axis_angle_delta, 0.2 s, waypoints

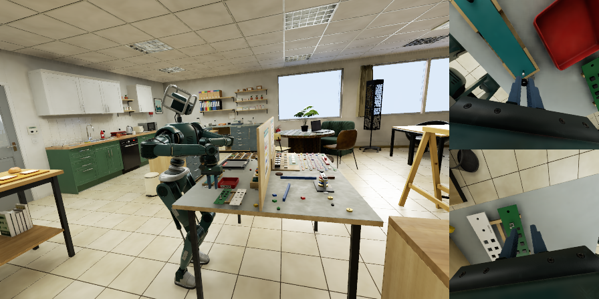R 395 -365 92, 0 0 -100, -100 0 0, 26. L 267 -117 92, 1 0 -100, 68 -73 0, 12. Base. Camera 778 -1339 492, -29 94 -19, 96 28 -7

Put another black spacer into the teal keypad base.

right position: 0.5 1.2 -0.3; gripper: 6.6
left position: 0.0 0.1 -0.6; gripper: 0.0
base: 0.0 0.0 0.0
